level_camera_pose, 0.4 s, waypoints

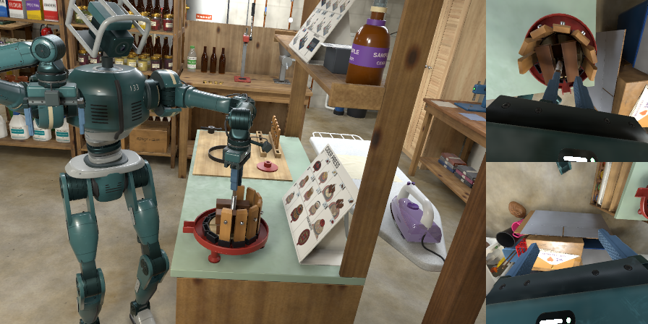R -456 389 979, 0 100 0, 94 0 33, 110. L 31 558 1080, 2 100 -2, -32 -2 -95, 26. Base. Camera 798, 4 41 91, 100 -9 0
R386597495500600500594500533110 L508640520502600498468498405026 B500500500

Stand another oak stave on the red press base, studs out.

L520639556506600494444498417027
